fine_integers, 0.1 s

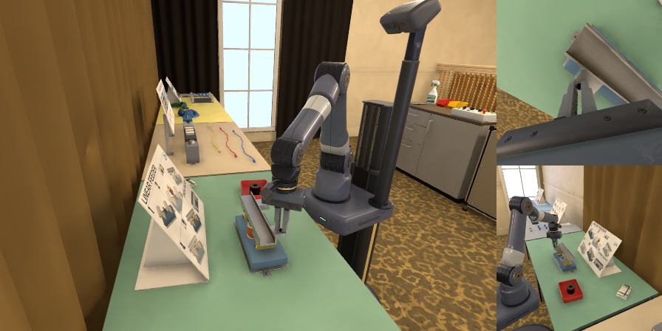R 480 223 119, 0 0 -100, 64 -77 1, 10. Base. Camera 900 779 586, -45 -81 -38, -88 48 2
48047,22304,11932,29492,10703,60,961,0,0,0

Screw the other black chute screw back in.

48047,22221,11962,29493,10686,51,2061,1,2,2
